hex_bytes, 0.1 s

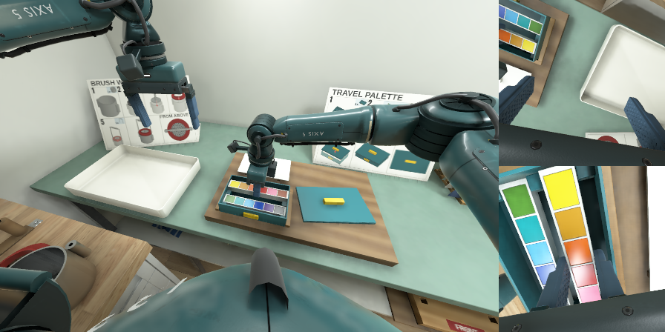R 28 410 334, -2 100 -1, 25 1 97, 29. L -186 193 358, 0 100 0, -100 0 8, 110. Base. Camera 480, 0 68 73, 100 0 0

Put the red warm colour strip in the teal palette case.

7FF800838800800800D31800800800800800800000800800800
